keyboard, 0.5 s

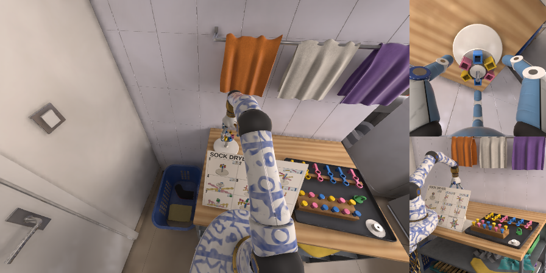R 143 659 617, -1 100 0, -99 -1 16, 100, tips 0 -58 147, 50 29 147, -50 29 147. Base. Camera 796, 0 74 67, 100 0 0

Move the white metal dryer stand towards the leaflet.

> f15 x1 thumb 0 1 0
